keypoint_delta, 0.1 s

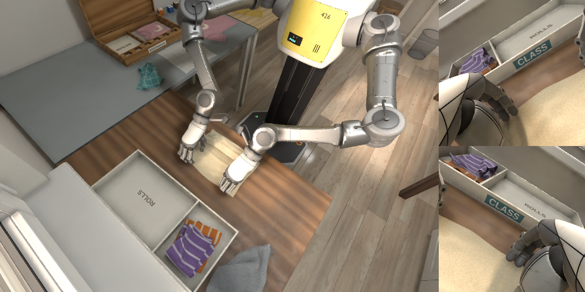R -46 757 462, 8 99 -8, -64 -1 -77, 51, tips 13 17 134, 25 85 135, 6 85 135, -11 85 131. L 84 757 357, -9 99 6, 64 1 77, 51, tips 13 -17 134, 25 -84 136, 7 -84 135, -11 -85 131. Base. Camera 774, 5 83 56, 100 -6 0

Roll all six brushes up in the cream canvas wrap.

R500502500504500505498500498t500501500i500500500m500500500r500501500 L500502500503499504497500497t500500500i500500500m499500500r500500500 B500500500
